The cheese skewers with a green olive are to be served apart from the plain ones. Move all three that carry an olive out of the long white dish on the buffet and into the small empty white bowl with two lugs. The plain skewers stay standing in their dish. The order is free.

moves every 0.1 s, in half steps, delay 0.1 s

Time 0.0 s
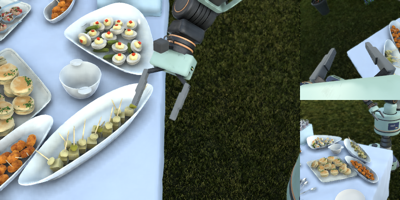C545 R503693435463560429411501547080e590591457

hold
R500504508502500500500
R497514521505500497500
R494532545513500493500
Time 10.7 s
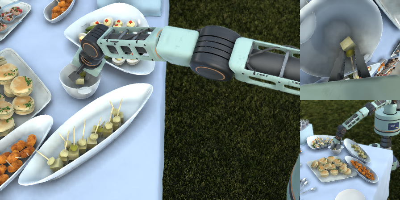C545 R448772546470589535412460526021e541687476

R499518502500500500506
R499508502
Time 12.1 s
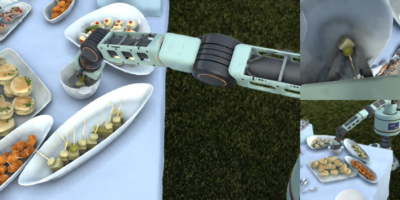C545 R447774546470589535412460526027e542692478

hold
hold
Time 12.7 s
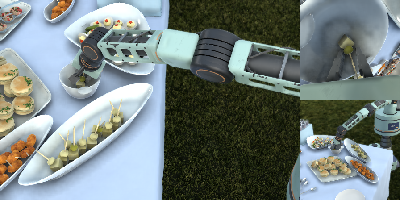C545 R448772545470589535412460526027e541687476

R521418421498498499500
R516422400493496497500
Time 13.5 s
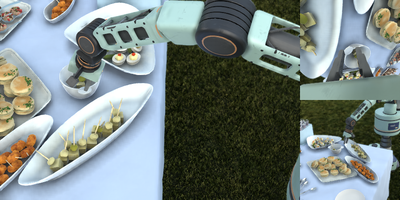C545 R452750508474595517407471521027e539650456

R499470371464476479500
R501476379464476479500
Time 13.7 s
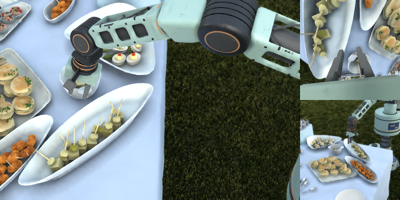C545 R452747496479598505404478517030e540647455

R502484393465476481500
R503492407467478483500
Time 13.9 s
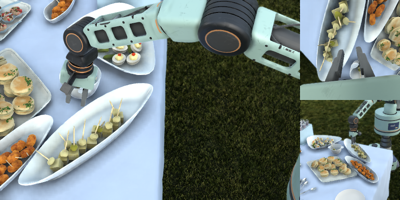C545 R452745486485599494402486512030e540647454

R503502425472482486500
R503508442479486488500
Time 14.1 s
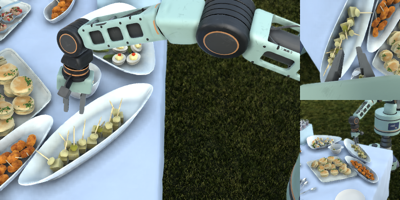C545 R452744477492598482400493505030e539650456

R503514460484490493500
R500516475491494496500
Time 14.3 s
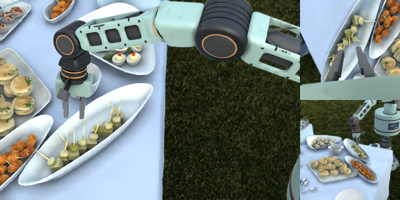C545 R452746473495597477400495502030e538653457

R501514487495496497500
R499506494
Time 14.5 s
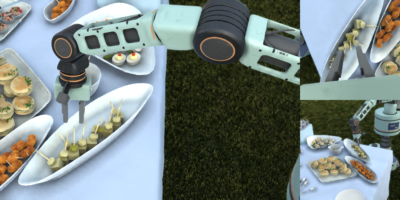C545 R452747471496597475400496501030e538654457

R499502496
hold
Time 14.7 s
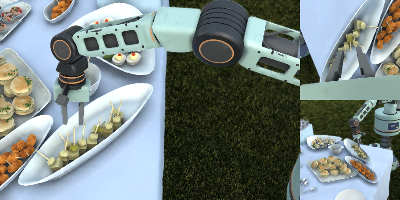C545 R452747471497597475400497501030e538656457

hold
hold
R502510500500500500495
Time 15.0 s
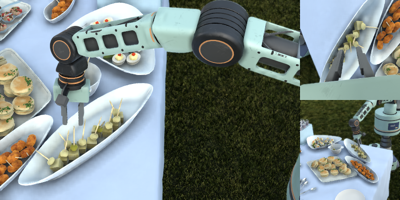C545 R452747470497597475400497501030e538656457

R501522498
R500544492504500501500
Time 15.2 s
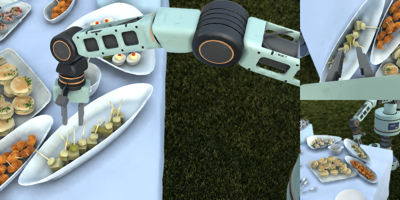C545 R452749470497597475400497501030e537657457

R499558488506500501500
R499564486
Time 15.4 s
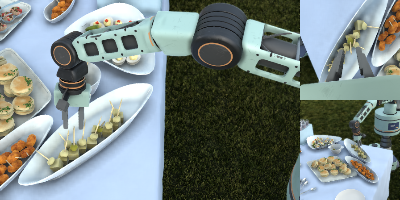C545 R452752470497597476400497501025e537658456

R499562488
R499556488
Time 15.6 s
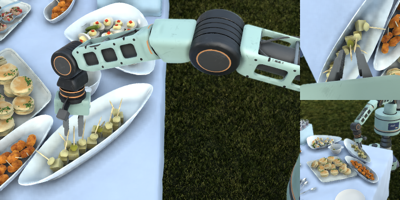C545 R452758468497597477400497500025e536660455

R497546488
R498538490
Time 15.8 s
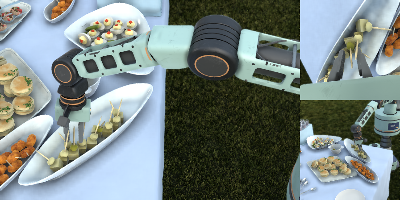C545 R452764467497597477400497501025e535665454

R499530494
R501522496
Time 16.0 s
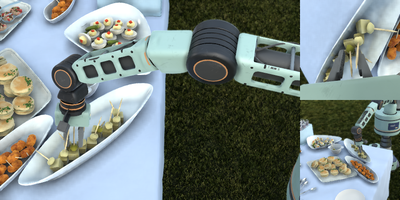C545 R452766467497597477400497501025e535666454

R499512496
hold
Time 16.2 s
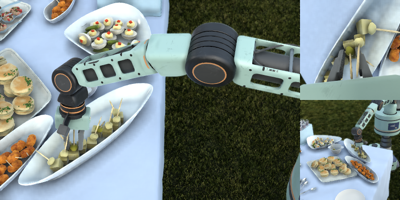C545 R452768466497597478400497500025e535668454

hold
hold
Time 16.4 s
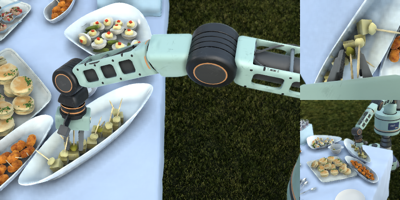C545 R452768466496597478400496500025e535669454

R502502500
hold
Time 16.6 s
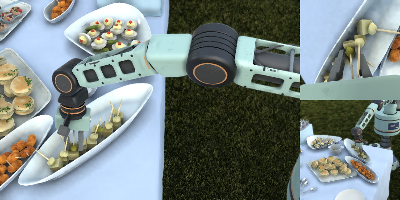C545 R452768466496597478400496501025e535669454

R500502500500500500497
hold
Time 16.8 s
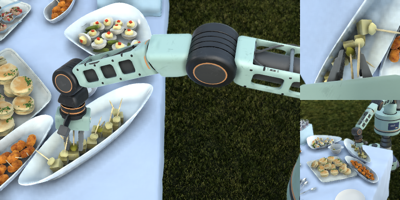C545 R452768466496597477400496501024e535668454

R500504500502500500493
R502504500
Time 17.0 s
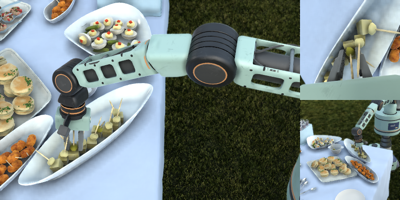C545 R452768466496597478400496501023e535669454

hold
hold
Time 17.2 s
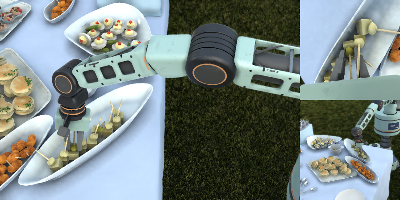C545 R451769466496598478400496501019e535669454

hold
hold
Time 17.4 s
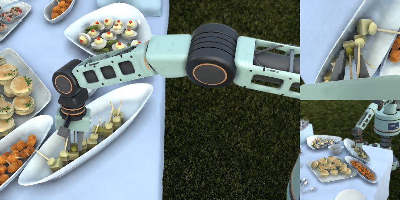C545 R452769466496598478400496501019e535668454

R504494499
R510488498
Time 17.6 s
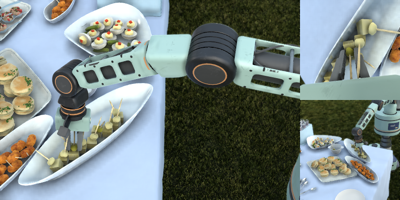C545 R452769466496598478400496501019e535668454

R515476494
R521464493
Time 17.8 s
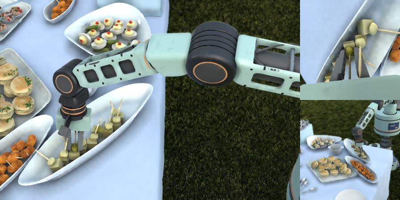C545 R452768466496598478400497501019e535667454

R529450493
R536438496
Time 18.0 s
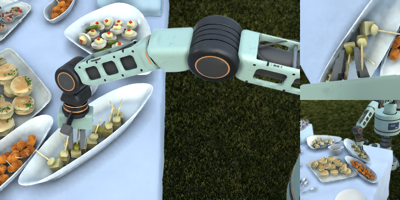C545 R455764465496598478400496501019e536660452

R545424500
R547414508
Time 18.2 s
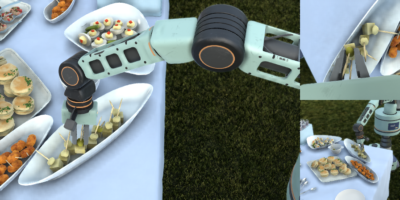C545 R458758465496598478400496501019e538651452

R545408533500502500500
R537414561500504502500
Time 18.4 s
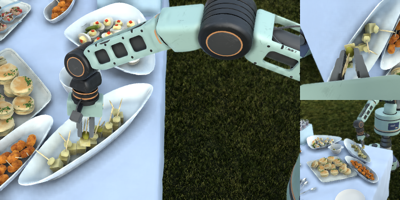C545 R462752465496598478400496501018e539647451

R517438592504512507500
R498464615509522510500
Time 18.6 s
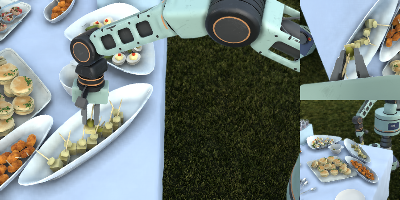C545 R464744471495598479400495502018e542639453

R482492627512530516500
R468512628515534519500
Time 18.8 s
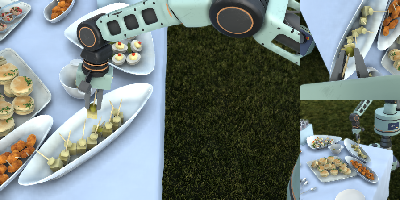C545 R463742485488598483401490512018e545637458

R464526627515536521500
R461532626515536521500
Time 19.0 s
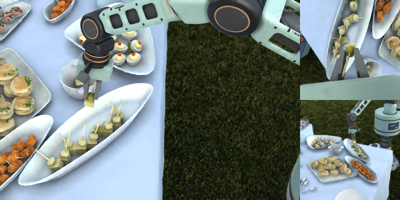C545 R461743493483598487403485519018e545638460

R459538626515536521500
R461540626515536519500
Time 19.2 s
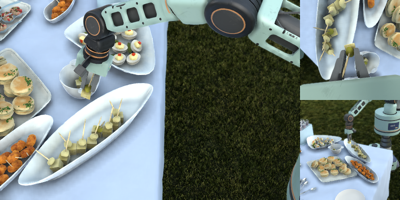C545 R457747507474596496408477531018e544645465

R466540619515532519500
R470536610512530518500
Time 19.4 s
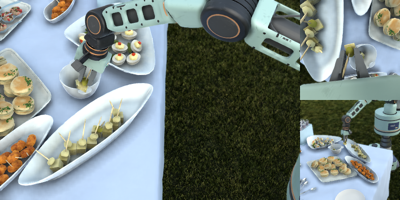C545 R453750517469595502413470539018e543651469

R476532592509524514500
R480524574509518510500
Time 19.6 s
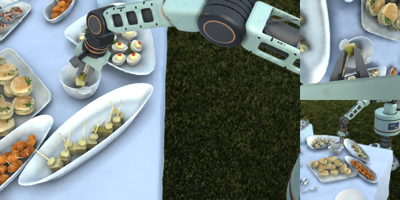C545 R452753524466594507417466543018e542654471

R487518552506512507500
R491510533
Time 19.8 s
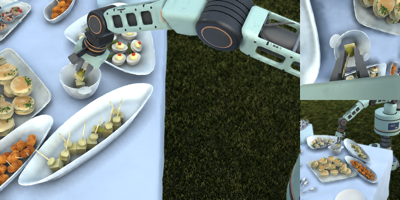C545 R450755530464593511420463547018e542659473

R496504519503504503500
hold
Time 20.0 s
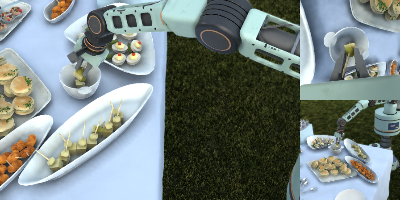C545 R449756533463592512421462548018e542662475

hold
hold
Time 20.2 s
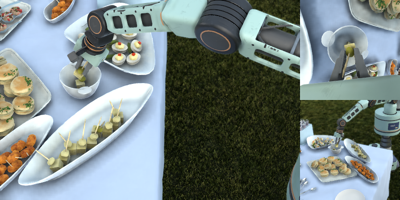C545 R449756534462592513422461548018e542663475

hold
R500506500496502501500
R498512499492506502500
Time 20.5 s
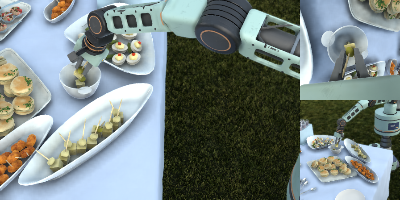C545 R449756534462592513422461548018e542663475

R496518499485514506500
R493518497479520509500
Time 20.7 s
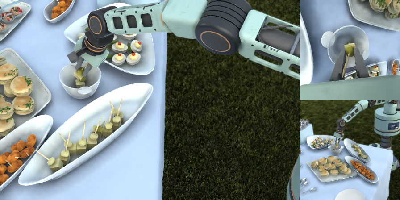C545 R449757534462592511423462551018e542664476

R493518496478522509500
R493520496475522508500
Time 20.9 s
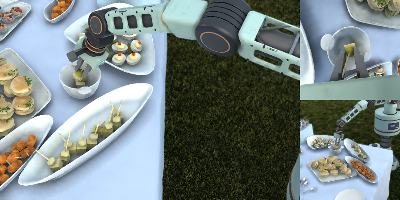C545 R448760533460591507429464560018e543667478

R493522497477520507500
R494526499481518506500
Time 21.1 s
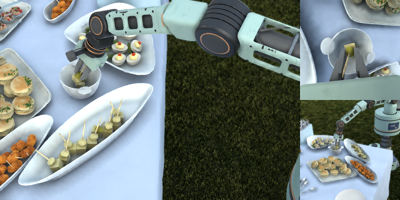C545 R448761533459591504432466565018e543668479

R491536498487512505500
R490542500
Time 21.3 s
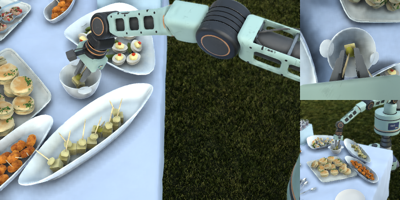C545 R447764533457590501437469571018e544674482

R492544502
R492538500
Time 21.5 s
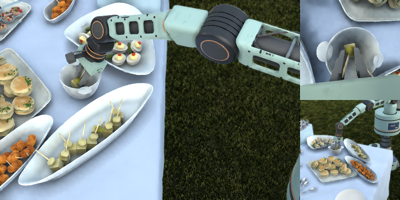C545 R446767533456590500438470572018e544676482

R494526499
R496520501502500500506
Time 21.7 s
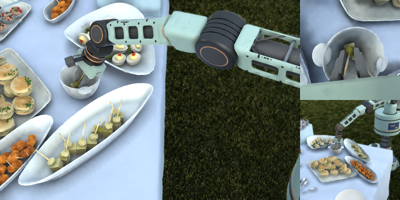C545 R445770532456590500438470572019e544682483

hold
hold
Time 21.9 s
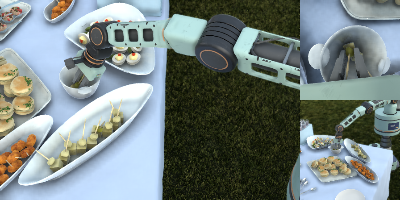C545 R445772533456590501438469572021e544684483

hold
hold
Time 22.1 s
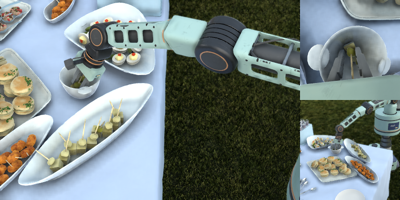C545 R445772533456590501438469572025e544684483

hold
R505488497
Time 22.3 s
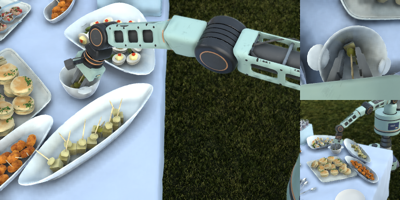C545 R445772533456590501438469572025e544684483

R512472497
R519442495
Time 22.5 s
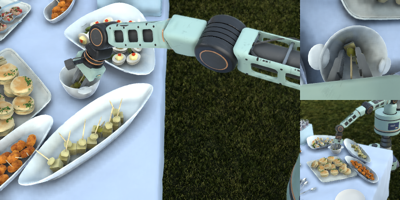C545 R445772533457590500438470572025e544684483

R527416494
R533396484
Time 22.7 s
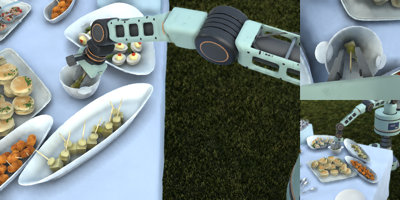C545 R448764532456590501438469572025e544671482

R537388473
R541390456498502500500
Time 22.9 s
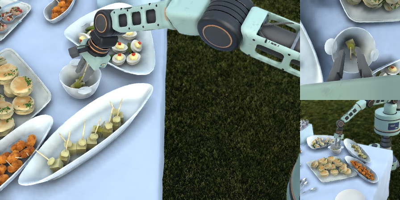C545 R451755530456590501438469572025e545659479

R546400440498504500500
R549420421498508500500
